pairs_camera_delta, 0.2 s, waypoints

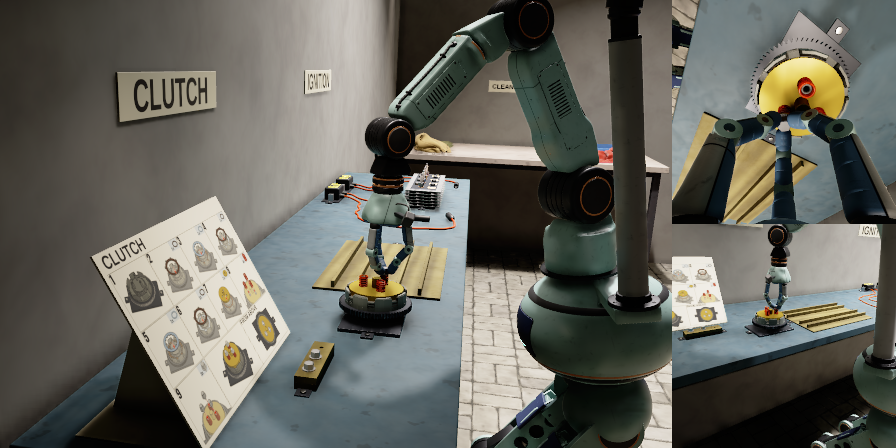R 95 83 1277, -2 97 24, -99 -5 15, 9, tips 0 -12 146, 11 7 146, -11 6 146. Base. Camera 476, 3 -97 -24

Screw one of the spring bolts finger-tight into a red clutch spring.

position x=+0 y=+0 z=+0 rotation rx=-0.2 ry=+24.3 rz=+6.0 grip=-9 thumb thumb_x=+0 thumb_y=+13 thumb_z=-7 index index_x=-14 index_y=-9 index_z=-9 middle middle_x=+14 middle_y=-9 middle_z=-9
